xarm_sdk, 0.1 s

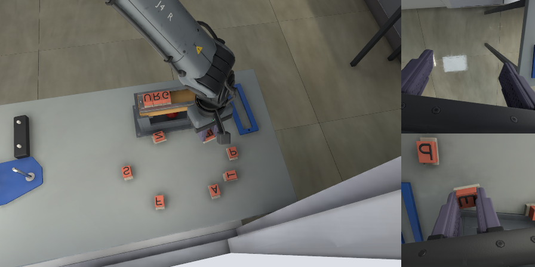R 334 -332 873, 9 -2 -100, 1 -100 2, 25. L 506 91 1130, 11 -13 -99, -49 -87 6, 94. Base. Camera 564 -507 1536, -33 22 -92, 45 89 5
right.set_servo_cartesian([334.1, -332.1, 872.9, 178.8, -5.1, 0.5])
right.set_gripper_position(224)
left.set_servo_cartesian([505.9, 91.3, 1129.7, 176.6, -9.2, -28.9])
left.set_gripper_position(850)
base.move(0.0, 0.0, 0.0)

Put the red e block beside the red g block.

right.set_servo_cartesian([335.8, -332.8, 885.7, 178.7, -10.7, -7.5])
right.set_gripper_position(12)
left.set_servo_cartesian([505.8, 91.6, 1129.7, 176.6, -9.1, -28.9])
base.move(-0.1, 0.0, 0.0)
